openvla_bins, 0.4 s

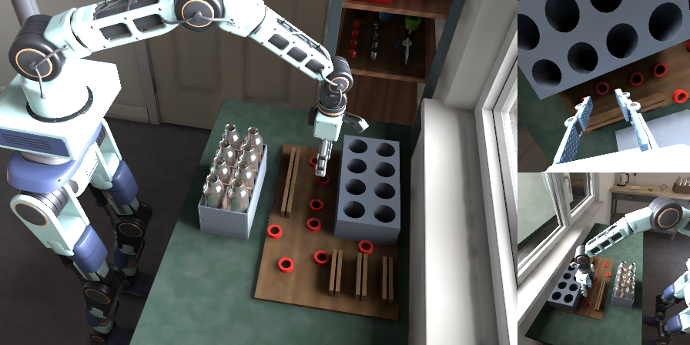R 171 -31 1383, -1 67 74, -28 71 -64, 53. Base. Camera 1101, 1 -66 -75

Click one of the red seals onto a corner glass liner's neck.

133 140 140 128 127 130 99 128 128 128
